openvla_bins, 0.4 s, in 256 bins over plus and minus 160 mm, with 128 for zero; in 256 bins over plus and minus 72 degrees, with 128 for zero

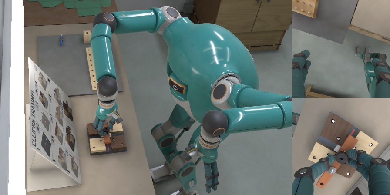R -156 120 1607, -8 68 73, -70 48 -53, 26, tips 0 -22 146, 12 21 147, -12 21 147. L 170 230 1319, -9 68 73, -46 -68 57, 126, tips 0 75 145, 12 -74 147, -12 -74 147. Base. Camera 1339, 9 -68 -73

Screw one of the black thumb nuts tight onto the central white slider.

127 128 128 136 71 66 53 128 128 128 128 128 128 128 128 128 128 128 128 128 128 128 255 128 128 128 128 128 128 128 128 128 128 128 128
